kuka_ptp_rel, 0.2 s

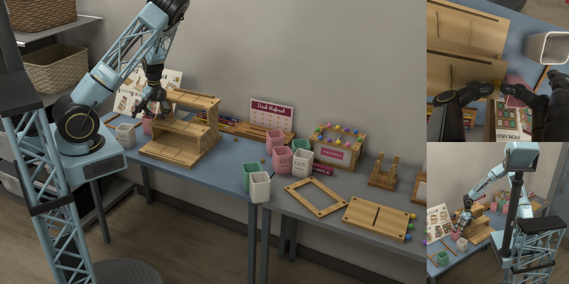R joints 3 48 52 120 -55 40 -44, 485 358 138, -4 6 -100, -63 77 7, 11, tips 0 -19 157, 30 106 170, 0 15 160, -30 107 171. Torso joints 599. Base. Camera -137 -1249 1020, 43 74 -52, 85 -52 -3

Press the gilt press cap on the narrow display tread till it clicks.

PTP_REL {A1 0.17, A2 -0.30, A3 0.32, A4 0.09, A5 0.34, A6 0.18, A7 -0.14}
GRIP(0.0)
SET_thumb({thumb_x 0.0, thumb_y -3.1, thumb_z 1.2})
SET_index({index_x 0.0, index_y -4.8, index_z 2.8})
SET_middle({middle_x 0.0, middle_y 3.9, middle_z 2.1})
SET_ring({ring_x 0.0, ring_y -3.6, ring_z 1.5})
